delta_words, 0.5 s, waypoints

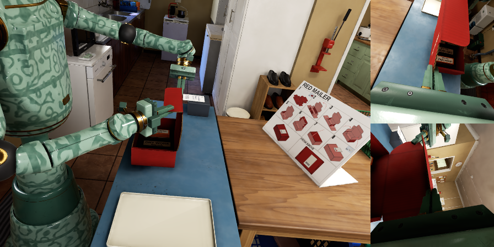R -8 400 782, 70 -3 71, -6 -100 2, 3. L 28 443 1032, -3 74 -67, -100 -4 -1, 2. Base. Camera 628, 6 50 87, 99 -12 0

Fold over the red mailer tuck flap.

R left 1 up 27 near 9 tipnear 2 cw 5 tipleft 37 open 38 L left 1 down 2 near 2 tipaway 1 close 2 B500500500
